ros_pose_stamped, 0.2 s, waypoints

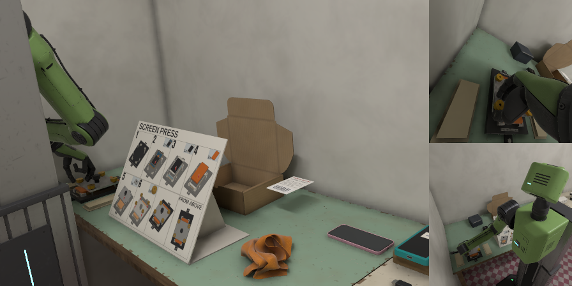R 287 -408 49, 1 4 -100, -51 -86 -4, 32, tips 16 26 124, 24 72 124, 6 74 125, -10 41 62. Base. Camera -1096 344 528, 66 -70 -26, -74 -66 -10
pose: {position: {x: 0.2874, y: -0.4085, z: 0.0490}, orientation: {x: -0.964, y: 0.263, z: 0.001, w: 0.022}}
gripper: {position: 0.0317}
thumb: {thumb_x: 0.0158, thumb_y: 0.0259, thumb_z: 0.1244}
index: {index_x: 0.0240, index_y: 0.0718, index_z: 0.1244}
middle: {middle_x: 0.0061, middle_y: 0.0735, middle_z: 0.1249}
ring: {ring_x: -0.0098, ring_y: 0.0411, ring_z: 0.0622}
base: {forward: 0.0000, left: 0.0000, turn_left: 0.000}

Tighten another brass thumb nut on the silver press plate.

pose: {position: {x: 0.2863, y: -0.4083, z: 0.0489}, orientation: {x: -0.995, y: 0.091, z: 0.001, w: 0.039}}
gripper: {position: 0.0292}
thumb: {thumb_x: 0.0159, thumb_y: 0.0260, thumb_z: 0.1246}
index: {index_x: 0.0241, index_y: 0.0692, index_z: 0.1256}
middle: {middle_x: 0.0061, middle_y: 0.0705, middle_z: 0.1249}
ring: {ring_x: -0.0098, ring_y: 0.0405, ring_z: 0.0650}
base: {forward: 0.0001, left: 0.0000, turn_left: 0.000}
